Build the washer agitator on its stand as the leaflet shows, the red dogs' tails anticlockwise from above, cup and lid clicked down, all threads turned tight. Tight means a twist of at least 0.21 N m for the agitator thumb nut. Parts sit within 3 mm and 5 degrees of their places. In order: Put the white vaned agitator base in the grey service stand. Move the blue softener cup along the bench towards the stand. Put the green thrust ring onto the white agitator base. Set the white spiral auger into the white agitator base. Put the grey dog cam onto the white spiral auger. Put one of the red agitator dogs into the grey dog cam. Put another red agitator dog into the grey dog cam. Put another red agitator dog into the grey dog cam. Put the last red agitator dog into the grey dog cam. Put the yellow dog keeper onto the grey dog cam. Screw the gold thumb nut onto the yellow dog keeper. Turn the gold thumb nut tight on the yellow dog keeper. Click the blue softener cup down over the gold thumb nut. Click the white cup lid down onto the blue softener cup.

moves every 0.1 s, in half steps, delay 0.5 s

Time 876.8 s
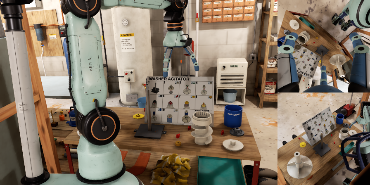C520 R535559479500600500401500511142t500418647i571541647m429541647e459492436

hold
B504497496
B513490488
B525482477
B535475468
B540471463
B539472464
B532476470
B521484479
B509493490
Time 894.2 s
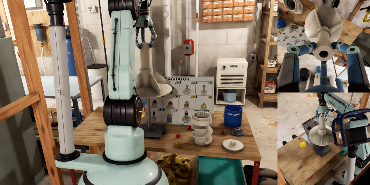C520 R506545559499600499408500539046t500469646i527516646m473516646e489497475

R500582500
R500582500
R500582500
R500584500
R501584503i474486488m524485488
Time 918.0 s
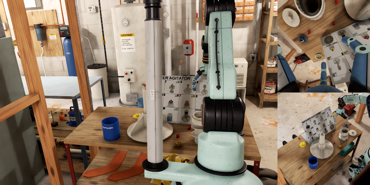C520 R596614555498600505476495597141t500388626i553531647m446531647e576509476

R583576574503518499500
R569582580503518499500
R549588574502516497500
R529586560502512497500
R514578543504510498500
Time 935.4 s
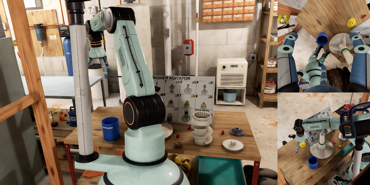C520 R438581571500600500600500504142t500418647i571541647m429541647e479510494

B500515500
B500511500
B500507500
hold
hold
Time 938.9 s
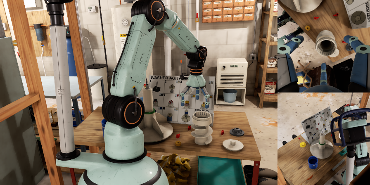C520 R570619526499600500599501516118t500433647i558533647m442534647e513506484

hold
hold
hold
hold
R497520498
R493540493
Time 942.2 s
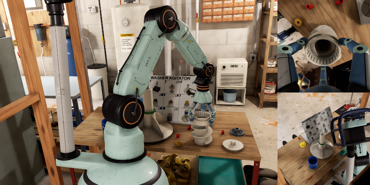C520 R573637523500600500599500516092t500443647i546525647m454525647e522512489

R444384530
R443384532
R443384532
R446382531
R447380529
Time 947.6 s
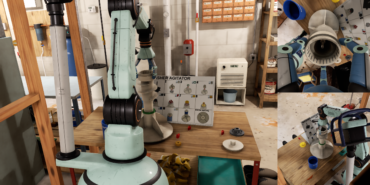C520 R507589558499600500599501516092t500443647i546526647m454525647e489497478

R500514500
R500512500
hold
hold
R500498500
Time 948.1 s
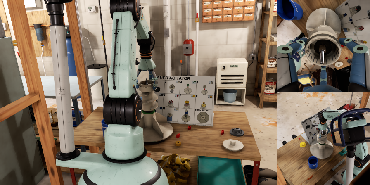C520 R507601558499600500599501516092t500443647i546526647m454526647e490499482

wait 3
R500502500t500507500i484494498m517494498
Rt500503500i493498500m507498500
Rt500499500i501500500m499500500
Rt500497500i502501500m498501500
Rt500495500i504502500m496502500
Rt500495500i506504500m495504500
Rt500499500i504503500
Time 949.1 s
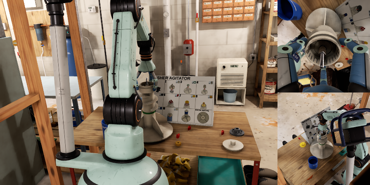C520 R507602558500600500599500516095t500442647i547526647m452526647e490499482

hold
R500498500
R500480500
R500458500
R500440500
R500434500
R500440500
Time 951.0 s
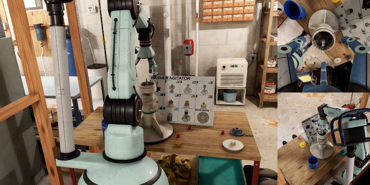C520 R507584558500600500599500516105t500439647i552530647m447530647e488497476

R612532462500492500500t500502500i490494494m511494494
R619538462499492497500t500505498i490494490m510494490
R621542463499490497500t500511492i489494488m511494488
R618544468501488498500t500512490i490494492m509495492
R620550472499488497500t500512489i496498496m503498496
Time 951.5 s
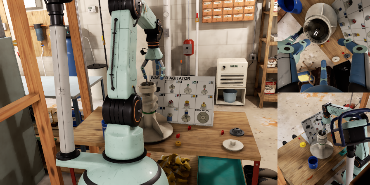C520 R523587552499600500598501520079t500452647i541524646m459523646e491497475

R618554478499488497500t500510493i497498499m502499499
R619558483499488497500t500507496i498499499m502499499
R619562488499488497500t500500503i495497498m505497498
R614568495501488498500t500493504i498499499m502499499
R613574501501488498500t500500499m501500500
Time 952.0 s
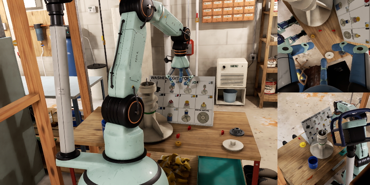C520 R556599542499600500596501529046t500466637i526515634m474515633e503501482

R608576507499488497500t500504497
R606580511499488497500
R604586510501488498500
R602588506501490498500t500501499
R592588499502492497500
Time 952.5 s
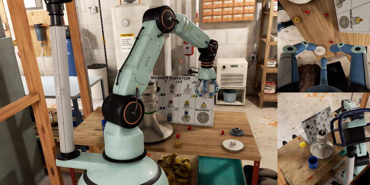C520 R588617539499600500592501540041t500468636i523513632m477513632e526516492

R578584495502492497500
R560576492501494498500
R542566494501494498500
R523550498
R508536498
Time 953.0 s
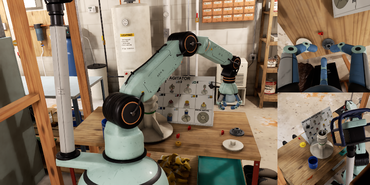C520 R616639540499600500587501549037t500473633i523513632m477514632e548544498

R502520501
hold
hold
hold
hold
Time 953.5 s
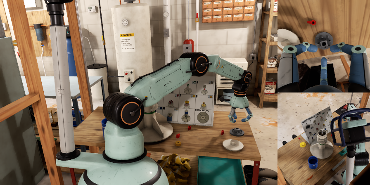C520 R626655539499600500585501553037t500473633i523513632m477514632e556561498

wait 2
R499516497
R499532497
R498538499
R498538499
R498534499
R500526500
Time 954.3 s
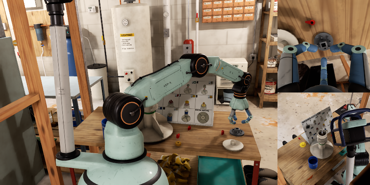C520 R626656539500600500585500553037t500473633i523513632m477514632e556562498

hold
R500504500
hold
hold
Rt500505500i496498500m504497500
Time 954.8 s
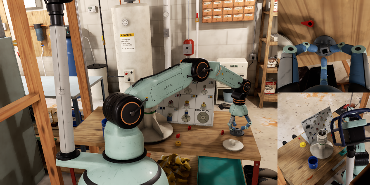C520 R625666538499600500585500553037t500473633i523513632m477514632e557568499

hold
Ri496498500
Rt500503500i496498500m504498500
Rt500503500i496498500m504498500
Rt500498500i499499500m500499500
Rt500500498i498498498m502498498
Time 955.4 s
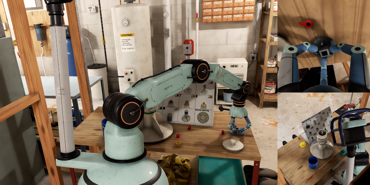C520 R625667538500600500585500553031t500477633i521512632m479512632e557568499

Rt500502497i496497496m505497496
Rt500505497i494497496m507497496
hold
Rt500505499m506496497
hold
Ri494496497
R500496500t500504498
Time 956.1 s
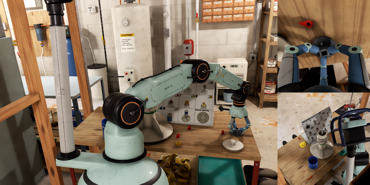C520 R625667538500600500585500553025t500478631i517510631m482510632e557568499

R500474500m507496496
R496448499
R476426503
R454410508
R435402512
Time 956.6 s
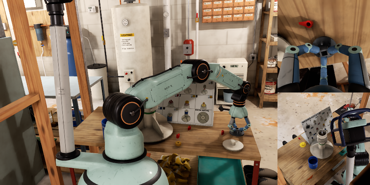C520 R625667538500600500585500553025t500479632i517510632m482510632e557568499

R419402513
R413404514
R412402513
R412402513499502502500
R413404514
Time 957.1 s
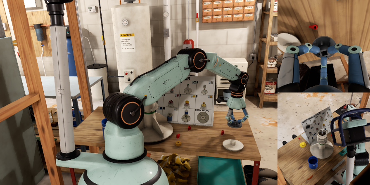C520 R618649539500600501585499552024t500479632i517510632m483510632e549546498

R412404516m506495496
R411406515
R405408516
R402414517499502502500
R397420518
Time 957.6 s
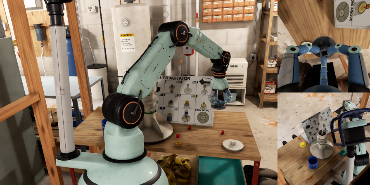C520 R595622543501600501586499552024t500479632i517510632m483510632e529521495

R392428517
R387438518
R381448519
R377458522
R376468520498502503500
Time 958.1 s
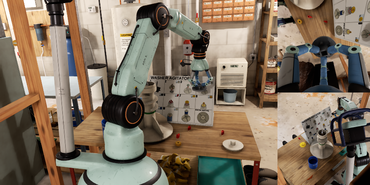C520 R569597547501600501586499551024t500479632i517510632m483510632e509505487

R379478520
R383488520
R397496518501500503500
R416502514
R438506509
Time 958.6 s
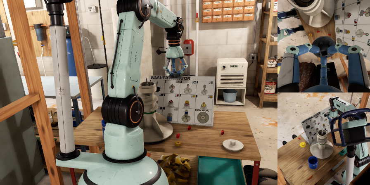C520 R537583552501600501586499551024t500479632i517510632m483510632e494498478

R457508507
R478504504
R493502503m506494495
hold
hold
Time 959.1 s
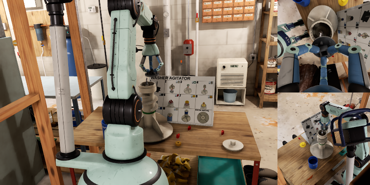C520 R510581557500600500587499550024t500479632i517510632m483510632e488496475

hold
hold
hold
R500514500501498498500
R502528501502498497500
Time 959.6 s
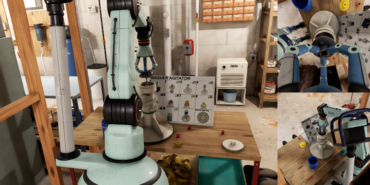C520 R505582558500600500587500550024t500479632i517510632m482509632e488496475

R500532500
R500530500
R501530498
R501526498
R500514500
R500504500
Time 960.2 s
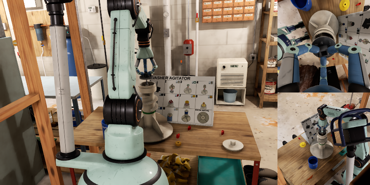C520 R506586558501600501586499551024t500479632i517510632m482509632e488497476

R500500500
hold
hold
R500504500
R500508500
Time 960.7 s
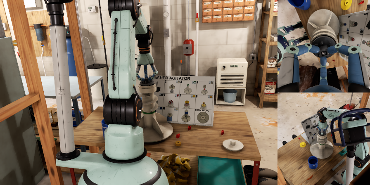C520 R506592558501600501586499551024t500479632i517510632m482509632e489497477

R500510500
R500510500
R500510500
R500510500
R500510500i495495497
R500510500
R500510500
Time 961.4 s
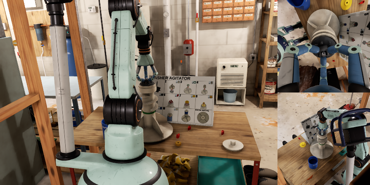C520 R506594558501600501586499551024t500479632i517510632m482509632e489497478

R500510500
R500510500
R500510500
R500508500
R500508500
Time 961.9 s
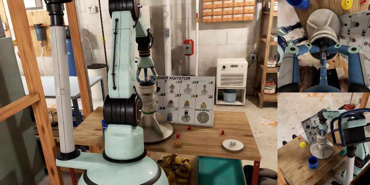C520 R506597558501600501586499551024t500478632i517509632m482509632e489498479

R500506500
R500500500
hold
R500500500
hold
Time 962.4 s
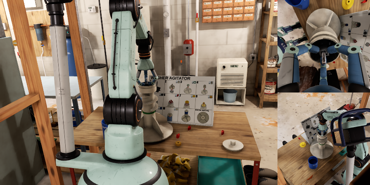C520 R506599558501600501586499551024t500478632i517509632m482509632e489498480

hold
hold
Rt500502499i498497498m503498498
Rt500499500i499500500m501500500
Rt500498500i502501500m498501500
Rt500497500i503502500m497502500
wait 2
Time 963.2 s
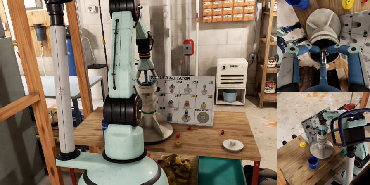C520 R506599558501600501586499551025t500478632i517509632m482509632e489498480

hold
hold
R500488500
R500468500
R503458499502498501500i501501500
R509460497500496500500t500501500m500501500
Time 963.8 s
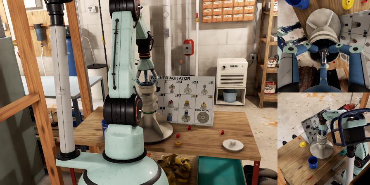C520 R506599558501600501586499551031t500475632i520511632m479511632e489498480

R533468491500490500500
R563472482500482500500
R588484477500474500500
R607504477500466500500
R612532483498458499500
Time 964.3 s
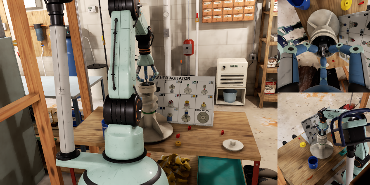C520 R506591557501600502585499552032t500475632i520512632m479511632e489497477

R608560493498454499500
R594584503499452497500
R580600510499448497500
R567612516499446497500
R555618518501448498500
